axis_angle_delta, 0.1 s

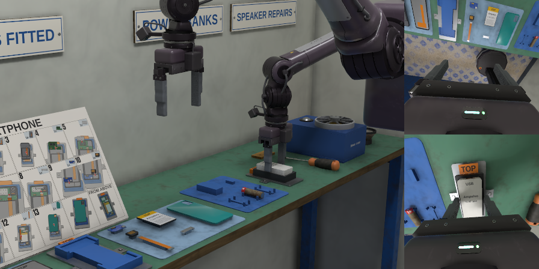R 499 -197 39, 0 0 -100, -10 -99 0, 58. L 425 381 327, 0 0 -100, 0 -100 0, 110. Base. Camera -376 1479 614, 54 -80 -25, -83 -56 1

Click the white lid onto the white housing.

right position: 0.0 0.0 2.0; rotation: -0.49 0.87 0.02 0.1; gripper: 9.8
left position: 0.0 0.0 0.0
base: 0.0 0.0 0.0
